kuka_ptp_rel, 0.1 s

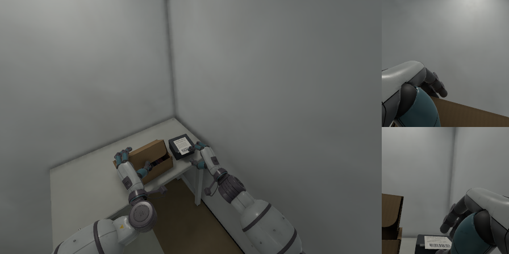R joints 9 26 -17 115 -17 -11 65, 643 -121 105, 67 51 -54, 68 -14 72, 32, tips 21 32 153, 30 84 154, 5 84 154. L joints 35 40 -62 120 -61 -83 134, 627 132 166, 92 -15 -35, -35 -70 -62, 81, tips 21 -7 153, 30 -108 155, 6 -108 154. Torso joints 526. Base. Camera 163 -17 710, 75 -15 -65, -20 -98 0

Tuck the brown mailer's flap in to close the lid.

R: PTP_REL {A1 -0.59, A2 -0.88, A3 0.59, A4 -0.12, A5 -2.10, A6 0.92, A7 -2.97}
L: GRIP(80.6)
